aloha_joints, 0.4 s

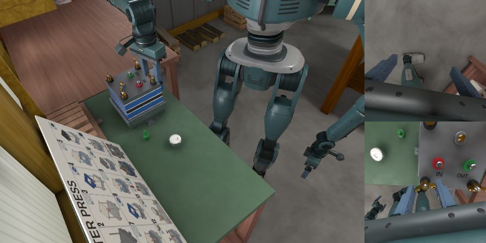R joints 63 70 -63 129 -97 97 65, 348 -282 1037, 1 -1 -100, -17 -99 1, 43. L joints 6 35 -93 50 -162 15 -25, 97 327 495, -1 -1 -100, 99 -17 -1, 110. Torso joints 487. Camera 853 134 1533, -55 -35 -75, -46 88 -7
[0.110, 0.605, -1.628, 0.874, -2.824, 0.270, -0.430, 1.00, 1.094, 1.225, -1.100, 2.244, -1.697, 1.690, 1.142, 0.39, 0.487]

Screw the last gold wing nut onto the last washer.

[0.110, 0.606, -1.629, 0.875, -2.824, 0.271, -0.430, 1.00, 1.087, 1.226, -1.091, 2.238, -1.690, 1.689, 1.292, 0.30, 0.487]
